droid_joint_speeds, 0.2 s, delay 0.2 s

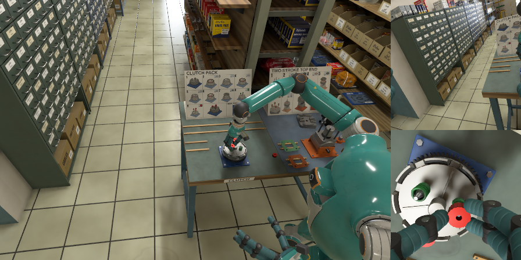R joints 108 53 -99 86 108 -74 -5, 528 -170 110, 1 -1 -100, 57 82 0, 15, tips 0 -16 144, 12 16 146, -12 17 146. L joints -6 52 53 137 -77 53 -124, 361 335 338, 81 -58 -7, -56 -75 -36, 126, tips 0 75 145, 12 -74 147, -12 -74 147. Torso joints 478. Base. Camera 445 679 1011, 23 -68 -70, -93 -36 4

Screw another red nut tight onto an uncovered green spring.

[0.16, -0.05, -0.25, 0.03, 0.11, 0.13, 2.04, 1.00, 0.000, 0.000, 0.000, 0.000, 0.000, 0.000, 0.000, 0.000, 0.000, -0.01, -0.01, 0.00, 0.00, 0.00, 0.00, 0.00, 0.00, 0.000, 0.000, 0.000, 0.000, 0.000, 0.000, 0.000, 0.000, 0.000, 0.001, 0.000, 0.000, 0.00]
